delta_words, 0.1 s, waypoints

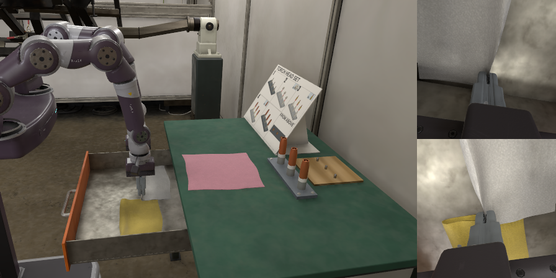R -211 668 1018, 0 100 -1, 98 1 20, 2. L -254 669 1216, 0 100 0, -98 0 -20, 2. Base. Camera 1414, 2 41 91, 100 -4 0

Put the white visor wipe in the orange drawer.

R left 8 down 8 near 2 tipaway 0 L left 8 down 9 near 2 close 1 B500500500
